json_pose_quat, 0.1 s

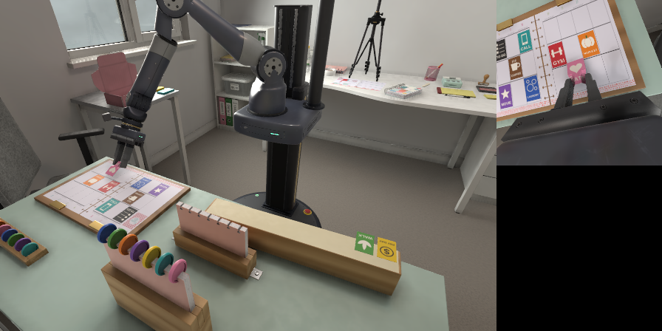R 514 -339 823, 60 0 -80, 0 -100 0, 26. Base. Camera 977 421 1293, -74 -41 -53, -48 88 -1
{"arm": {"position": [0.514, -0.339, 0.823], "rotation": [0.002, -0.948, 0.001, -0.318], "gripper": 0.026}, "base": [0.000, 0.000, 0.000]}

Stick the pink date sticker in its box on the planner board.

{"arm": {"position": [0.515, -0.340, 0.822], "rotation": [0.001, -0.947, 0.000, -0.322]}}
